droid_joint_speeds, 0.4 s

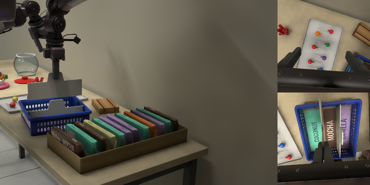R joints 87 28 -115 123 -69 -16 25, 306 -87 189, 0 0 -100, -39 -92 0, 2. L joints -9 1 -9 125 -1 -93 10, 450 161 241, 37 -6 -93, -2 -100 6, 110. Torso joints 856. Base. Camera -587 -1284 564, 73 62 -28, 66 -75 4

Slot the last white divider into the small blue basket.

[-0.20, -0.09, -0.08, -0.11, 0.09, -0.19, -0.03, 1.00, 0.00, 0.00, 0.00, 0.00, 0.00, 0.00, 0.00, 0.00, 0.000, 0.000, 0.000, 0.000]
